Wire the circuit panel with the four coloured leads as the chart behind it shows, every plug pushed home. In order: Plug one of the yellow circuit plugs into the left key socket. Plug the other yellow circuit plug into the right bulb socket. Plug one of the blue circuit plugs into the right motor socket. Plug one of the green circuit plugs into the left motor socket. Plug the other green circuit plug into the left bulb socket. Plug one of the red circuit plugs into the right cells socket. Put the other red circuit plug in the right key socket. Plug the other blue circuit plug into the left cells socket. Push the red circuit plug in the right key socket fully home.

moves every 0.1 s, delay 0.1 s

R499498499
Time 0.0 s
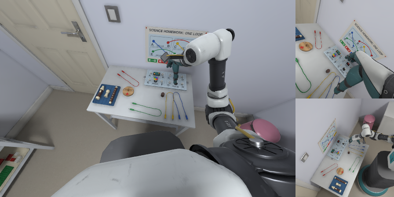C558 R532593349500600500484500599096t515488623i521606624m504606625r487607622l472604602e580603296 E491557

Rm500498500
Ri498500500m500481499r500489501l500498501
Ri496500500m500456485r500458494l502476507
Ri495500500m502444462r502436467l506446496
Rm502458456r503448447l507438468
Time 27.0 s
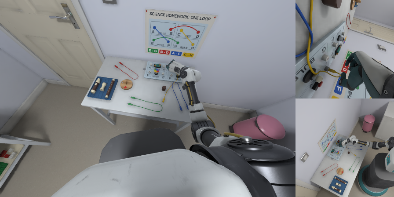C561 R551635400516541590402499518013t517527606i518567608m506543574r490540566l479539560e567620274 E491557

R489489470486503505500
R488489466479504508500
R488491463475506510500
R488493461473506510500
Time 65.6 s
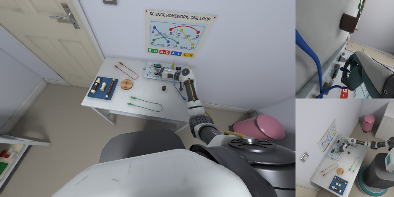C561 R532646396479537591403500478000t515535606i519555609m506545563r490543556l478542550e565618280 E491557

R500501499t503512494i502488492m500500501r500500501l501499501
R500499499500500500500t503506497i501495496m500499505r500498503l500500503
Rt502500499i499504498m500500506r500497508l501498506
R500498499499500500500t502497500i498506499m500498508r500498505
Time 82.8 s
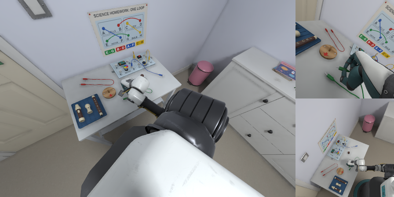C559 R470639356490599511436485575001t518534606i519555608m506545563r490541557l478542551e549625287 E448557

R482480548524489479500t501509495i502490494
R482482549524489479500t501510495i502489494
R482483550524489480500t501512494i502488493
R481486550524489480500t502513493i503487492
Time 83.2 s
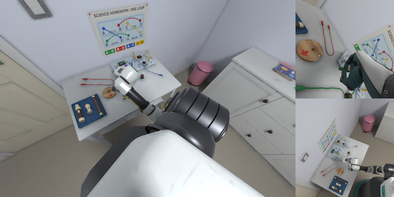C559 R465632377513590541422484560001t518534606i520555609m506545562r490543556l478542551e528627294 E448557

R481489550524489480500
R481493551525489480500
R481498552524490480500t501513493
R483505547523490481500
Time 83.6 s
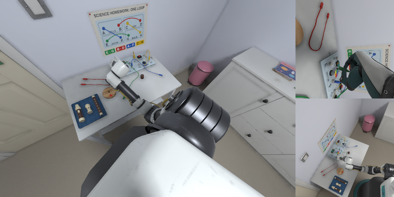C559 R458629398527568568411491545001t518534606i519555608m506545562r490543556l478542551e516624301 E448557

R486514538520491483500
R491522524516492487500
R495526511511495492500
R498524503506497496500
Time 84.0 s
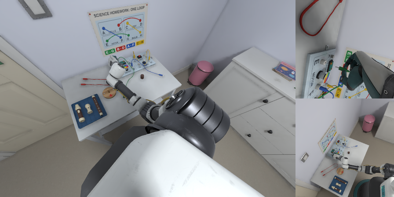C559 R454635410531546583406500535001t518534606i519555608m506545562r490543556l478542551e513622303 E448557

R500518499t501509496i502491494
R500510499t500506498i501493496
hold
hold
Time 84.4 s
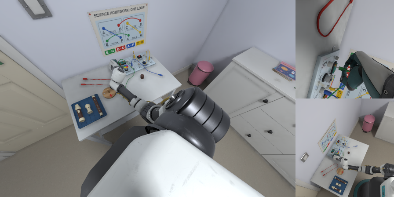C559 R454640410531544584406501534001t517534607i519555609m506545562r490543556l478542551e513623303 E448557

Rt501506497
hold
Rt501507497
Ri502493495
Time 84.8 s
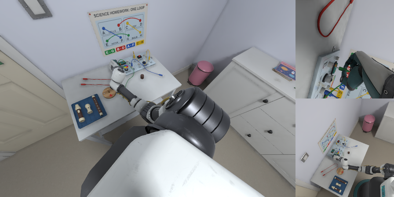C559 R454640410531544584406500534001t518534607i519555608m506545562r490543556l478542551e513623303 E448557

R501498498
R502497498t501508496i502492495
hold
hold
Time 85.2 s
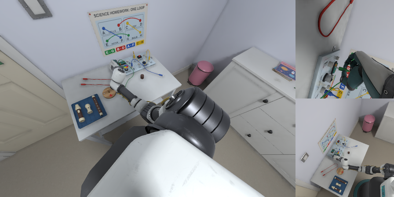C559 R454640410531544584406500534001t518534607i520555608m506545562r490543556l478542551e514623303 E448557

hold
hold
hold
hold
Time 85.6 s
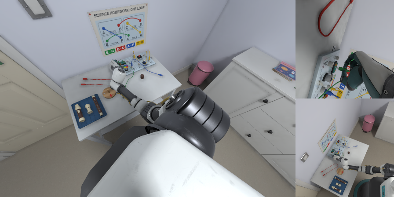C559 R454640410531544584406500534001t518534607i520555608m506545562r490543556l478542551e514623303 E448557

hold
R499499499
R498501499
R497502498
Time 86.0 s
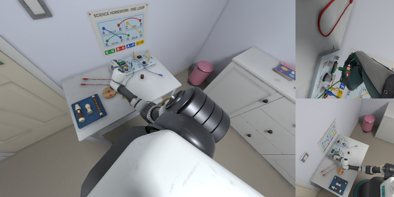C559 R454641410531544584406500534001t518534607i520555608m506545562r490543556l478542551e513623303 E448557

R497502498
R498502498
R500503499
R501504499
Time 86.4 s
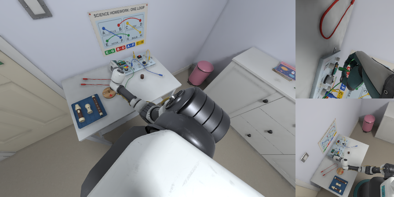C559 R453642410531544584406500534001t518534607i520555608m506545562r490543556l478542551e513623303 E448557

R501503499
R501501499
R501500498
R502500498
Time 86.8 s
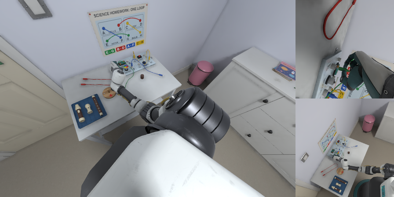C559 R453644410531544584406500534001t518534607i520555608m506545562r490543556l478542551e513623302 E448557

R502502498
R502503498t502508496i501491494
R502505499t502510495i501490493
R502505499t502511495i501489493
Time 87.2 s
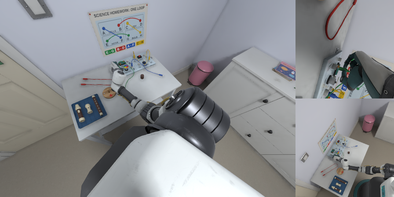C559 R453645410530544585406500534001t518534606i521555609m506545562r490543556l478542551e513623302 E448557

R502506499t502512494i500487492
R502504498t503513494i502486491
R502504498
R502505499
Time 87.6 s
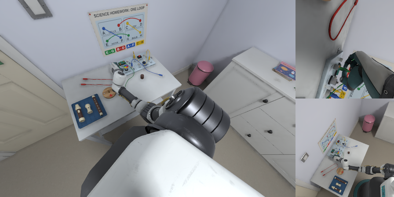C559 R454646410530544585406500534001t517534606i519555608m506545562r490543556l478542551e514623303 E448557

hold
R500498499500500500500
hold
hold
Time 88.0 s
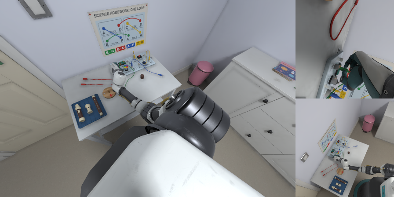C559 R454646410530544585406500534001t517534607i519555609m506545562r490543556l478542551e514623302 E448557

hold
hold
hold
hold
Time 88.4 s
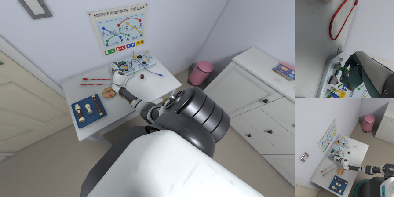C559 R454646409530544585406500534001t518534607i519555609m506545562r490543556l478542551e514623302 E448557

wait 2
Rt502509496i502491495
Rt500502499i500498499
Rt500498500i500501500
Rt500496500i499504500
Rt500495501i499505500
